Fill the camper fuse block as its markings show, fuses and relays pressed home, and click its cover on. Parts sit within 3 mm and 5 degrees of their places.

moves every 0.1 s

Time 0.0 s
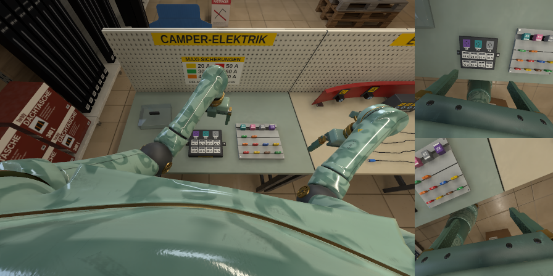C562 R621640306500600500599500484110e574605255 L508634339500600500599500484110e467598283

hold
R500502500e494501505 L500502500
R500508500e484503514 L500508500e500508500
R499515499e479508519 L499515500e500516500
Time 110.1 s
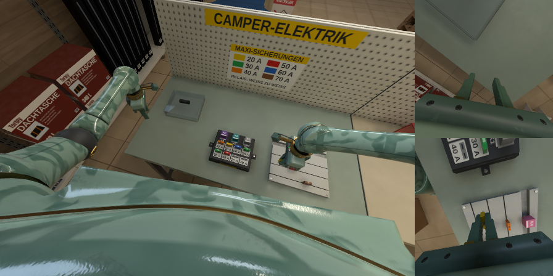C562 R578651299501600500530500595008e628554261 L427651361500600500521500402040e415591290

R448499512
R448499512
R448500512500500501500
R448500513
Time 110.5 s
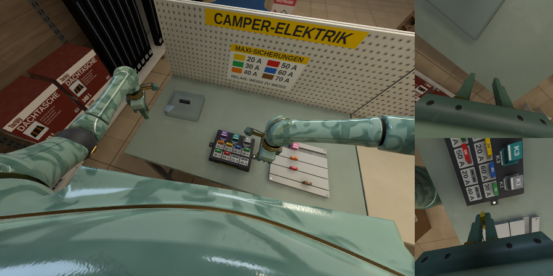C562 R555651305500600500530500595008e614559276 L427651361500600500521500402040e415591290

R452501511
R458503510500500500500
R467507508
R477511505
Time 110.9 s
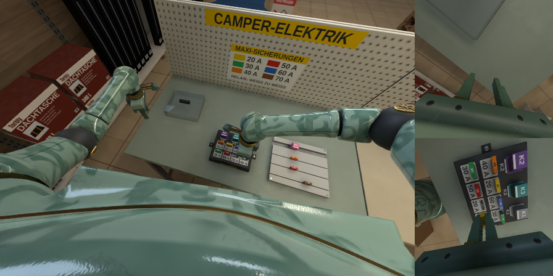C562 R539653309501600500530500595008e599563286 L428651361500600500521500402040e415591290

R487513502
R495513501
R499510500
R500506500
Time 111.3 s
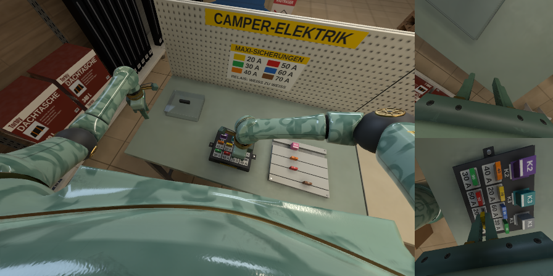C562 R536658309500600500530500595008e595567286 L428651361500600500521500402040e415591290

R500503500
hold
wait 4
R501501499
R501504499
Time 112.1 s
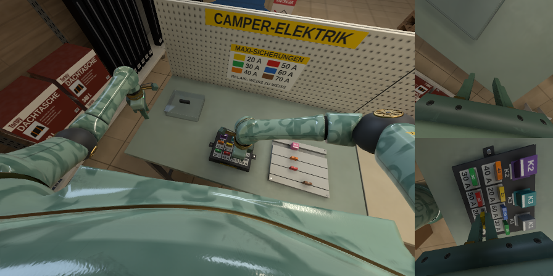C562 R536659309500600500530500595008e594568286 L428651361500600500521500402040e415591290

R501506499
R500507499
R499509500
R500511500
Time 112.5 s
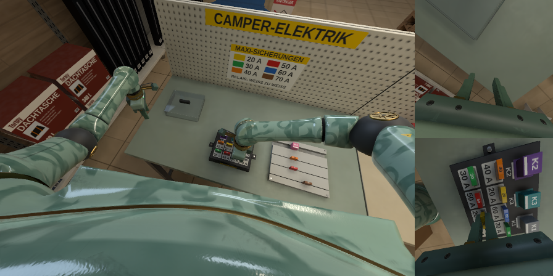C562 R536662310500600500530500595008e594570286 L428651361500600500521500402040e415591290

R501512499
R501514499
R501515499
R501513499
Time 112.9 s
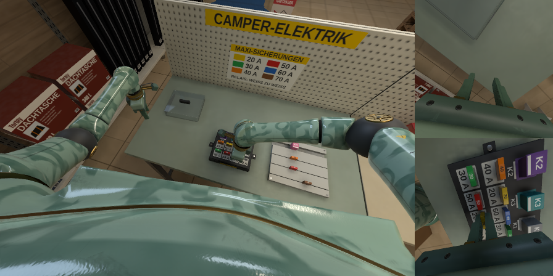C562 R536664310500600500530500595008e593571286 L428651362500600500521500402040e415591291

R501512499
R501506499
R501501499
R501499499
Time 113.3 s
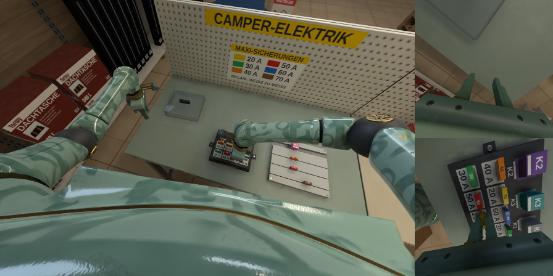C562 R536663309500600500530500595008e593571285 L428651361500600500521500402040e415591290

hold
hold
hold
R501499499499500500515
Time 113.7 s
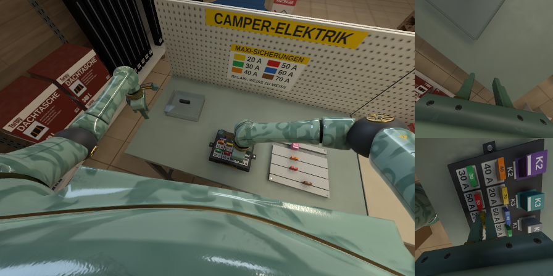C562 R536663309500600500530500595008e593571285 L428651361500600500521500402040e415591290

hold
hold
R500499500
hold
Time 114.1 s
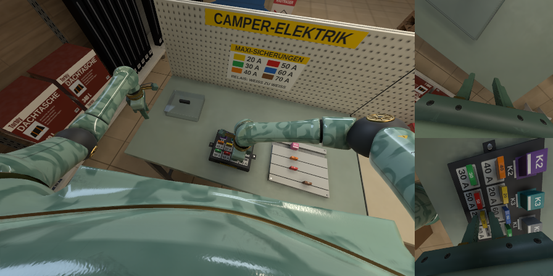C562 R536663309500600499530500595023e593571285 L427651361500600500521500402040e415591290

R500499500
R500497499
R500493499
R501488499e505490503
